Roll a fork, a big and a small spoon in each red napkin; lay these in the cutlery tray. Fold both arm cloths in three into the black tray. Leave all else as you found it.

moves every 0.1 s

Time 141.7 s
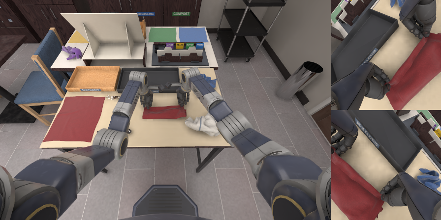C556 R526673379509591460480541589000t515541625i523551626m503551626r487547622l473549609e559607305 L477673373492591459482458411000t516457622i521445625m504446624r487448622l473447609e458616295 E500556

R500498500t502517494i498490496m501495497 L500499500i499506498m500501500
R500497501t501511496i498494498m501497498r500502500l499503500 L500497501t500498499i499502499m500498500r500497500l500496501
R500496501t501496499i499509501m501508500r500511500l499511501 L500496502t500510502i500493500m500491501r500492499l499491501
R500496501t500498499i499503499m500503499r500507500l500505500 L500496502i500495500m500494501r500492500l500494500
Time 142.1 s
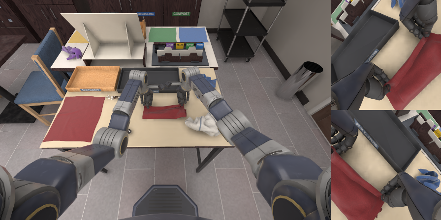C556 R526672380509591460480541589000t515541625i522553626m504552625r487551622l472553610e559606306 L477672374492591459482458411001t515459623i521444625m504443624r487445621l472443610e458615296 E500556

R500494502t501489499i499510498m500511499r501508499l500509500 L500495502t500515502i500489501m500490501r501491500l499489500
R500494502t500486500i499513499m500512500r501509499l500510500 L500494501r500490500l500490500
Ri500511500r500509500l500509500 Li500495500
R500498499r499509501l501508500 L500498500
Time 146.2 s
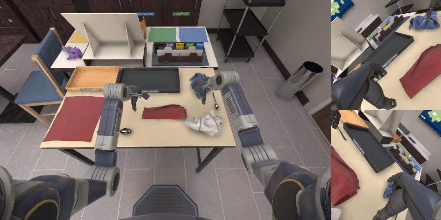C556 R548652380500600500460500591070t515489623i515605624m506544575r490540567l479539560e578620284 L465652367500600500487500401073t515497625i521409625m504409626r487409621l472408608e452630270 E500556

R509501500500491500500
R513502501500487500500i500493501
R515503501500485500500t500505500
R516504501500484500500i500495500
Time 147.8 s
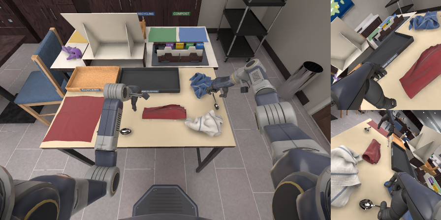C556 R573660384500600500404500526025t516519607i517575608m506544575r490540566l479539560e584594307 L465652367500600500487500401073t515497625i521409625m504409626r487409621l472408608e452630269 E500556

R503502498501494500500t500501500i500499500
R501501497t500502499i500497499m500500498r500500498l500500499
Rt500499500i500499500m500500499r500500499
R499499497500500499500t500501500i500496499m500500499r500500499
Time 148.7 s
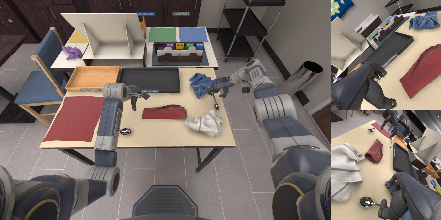C556 R574661384500600500403500523020t516522606i517571608m506544574r490540566l479539560e582590311 L465652367500600500487500401073t515497625i521409625m504409626r487409621l472408608e452630269 E500556

R499499495 L499500497 B502500500
R500499493 L500500495 B504500500
R499498492 L500499494 B506500500
R499499491 L500500492 B507500500
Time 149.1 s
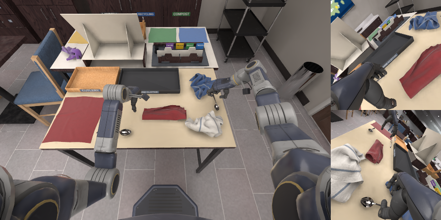C556 R574661382500600500403500523020t516522606i517572608m506544574r490540566l479539560e584594307 L465652365500600500487500401073t515497625i521409625m504409626r487409621l472408608e452631268 E500556

R499499489 L499500489 B509500500
R499499487 L499500487 B511500500
R499499486 L499500487 B513500500
R500499485 L500500486 B514500500
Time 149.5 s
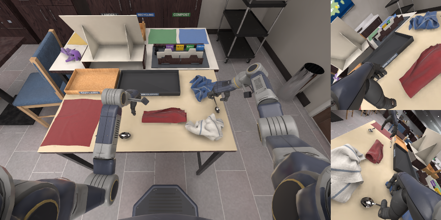C556 R574661377500600500403500523020t516522606i517572608m506544574r490540566l479539560e587601300 L465652360500600500487500401073t515497625i521409625m504409626r487409621l472408608e451632263 E500556

R500500485 L500499485 B515500500
R499500484e507511485 L499500484 B515500500
R499499483 L499500483 B515500500
R499498482 L499499483 B516500500
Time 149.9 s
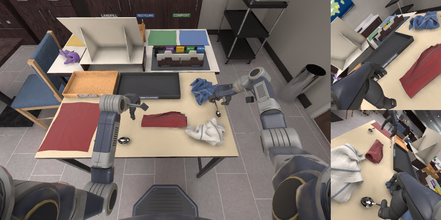C556 R574661370500600500403500523020t516522606i517572608m506544574r490540566l479539560e590607292 L465652353500600500487500401073t515497625i521409625m504409626r487409621l472408608e451633257 E500556

R499499482 L500499483 B516500500
R499500484 L500500484 B516500500
R500500485 L499500484 B515500500
R500499485 L499500485 B514500500
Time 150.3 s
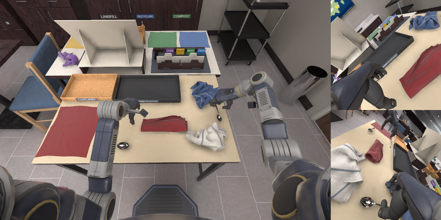C556 R574661363500600500403500523020t516522606i517572608m506544574r490540566l479539560e591612285 L465652346500600500487500401073t515497625i521409625m504409626r487409621l472408608e450634251 E500556

R499499485 L499500486 B513500500
R499499486 L500499486 B512500500
R499499488 L500499488 B511500500
R499499490 L499499491 B509500500
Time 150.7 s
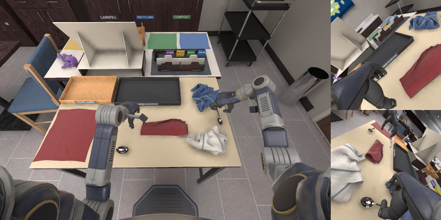C556 R574661358500600500403500523020t516522606i517572608m506544574r490540566l479539560e591616281 L465652341500600500487500401073t515497625i521409625m504409626r487409621l472408608e450634246 E500556

R499499492 L499500492 B508500500
R499499494 L499500493 B506500500
R500499496 B504500500
R500499497 L500499497
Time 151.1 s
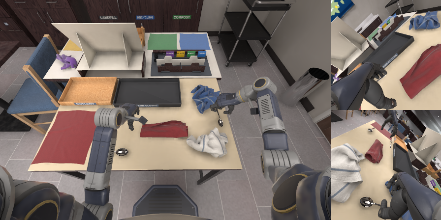C556 R574661356500600500403500523020t516522606i517572608m506544574r490540566l479539560e591617279 L465652339500600500487500401073t515497625i521409625m504409626r487409621l472408608e450634244 E500556

L500499498
hold
hold
hold
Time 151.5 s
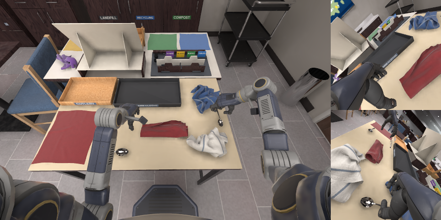C556 R574661357500600500403500523020t516522606i517572608m506544574r490540566l479539560e591617279 L465652339500600500487500401073t515497625i521409625m504409626r487409621l472408608e450634244 E500556

R500501500500499500500t500502500i500497500
R502502500500497500500t501505500i501495500
R503504500500495500500i501495500
R504506501500493500500i501496500
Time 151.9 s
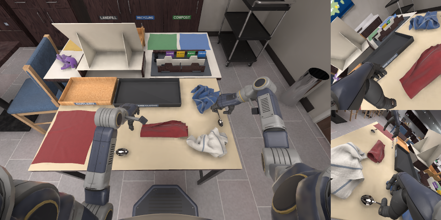C556 R575662357500600500402500518014t517526606i518567608m506544574r490540566l479539560e591616281 L465652339500600500487500401073t515497625i521409625m504409626r487409621l472408608e450634244 E500556

R506508501500492500500i500497500
R506509502500491500500t500501500
R506509501500491500500t500498500
R505509501500493500500t500501499i500496498m500500499r500500499l500500499
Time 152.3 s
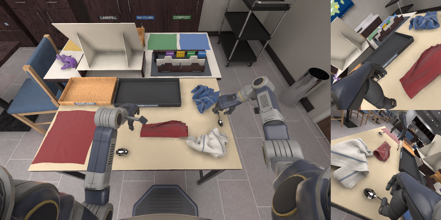C556 R578667358500600500400500504012t517527606i518564608m506544574r490540566l479539560e592612286 L465652339500600500487500401073t515497625i521409625m504409626r487409621l472408608e450634244 E500556

R503509500500495500500t500502500i500499500m500500501l500499500
R501508500501497499500i500498499m500500499l500500499
R500508499t500502501i500501501m500500501l500500501
R500507499500500500500t500501500
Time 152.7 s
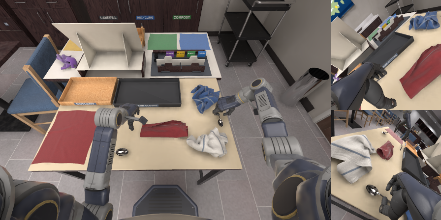C556 R579671358500600500400500500009t517530607i518563608m506543574r490540566l479539560e591611288 L465652339500600500487500401073t515497625i521409625m504409626r487409621l472408608e450634244 E500556

R499505499r500500501
R499502499
hold
Rl500500499
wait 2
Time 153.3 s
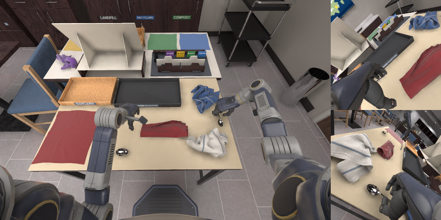C556 R579672358500600500400500501009t517530606i518564608m506543575r490540566l478539560e591611288 L465652339500600500487500401073t515497625i521409625m504409626r487409621l472408608e450634244 E500556

hold
hold
R499499499
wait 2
R499500499 L505501498
R499501500 L511502497500499500500l500499500
R499503500 L519503496500498500500
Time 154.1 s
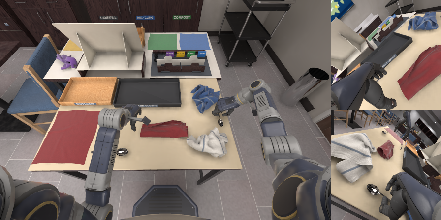C556 R579672358500600500400500501009t517530606i518564608m506543575r490540566l478539559e591611289 L469653339500600500488500401073t515497625i521409625m504409626r487409621l472407608e450634244 E500556

R499504499 L526505496500497500500
R499505499 L530506495500497500500
R499505499 L531505495500497500500i500499500m500499500r500499500
R499505499 L531505495500497500500
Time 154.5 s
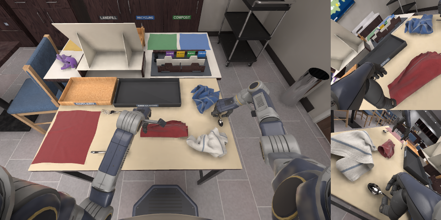C556 R578675358500600500400500501009t517530606i518564608m506543575r490540566l478539559e590611289 L480655337500600500492500400073t515497625i521409625m504409626r487408621l472408608e449634245 E500556

R499505499i500499499 L530505495500497500500
R499505499t500501500i500499500 L530506495500497500500
R499504499 L528505496500497500500t500501500
R499503499 L522504496
